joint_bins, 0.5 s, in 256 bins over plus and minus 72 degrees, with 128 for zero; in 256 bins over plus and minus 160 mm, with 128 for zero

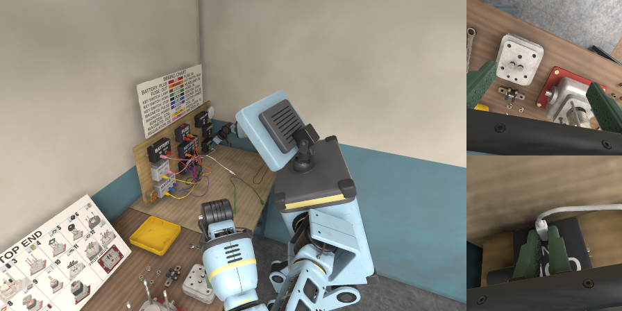R joints 117 64 -106 54 101 -42 -1, 644 -647 55, 58 -9 -81, 18 98 2, 11. L joints 129 75 -73 130 112 -110 60, 341 335 229, 0 0 -100, -1 100 0, 110. Torso joints 412. Base. Camera 229 747 870, 15 -84 -52, -98 -20 4

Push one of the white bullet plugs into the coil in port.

128 127 128 127 129 127 126 59 128 127 128 128 128 128 128 255 128 128 128 128
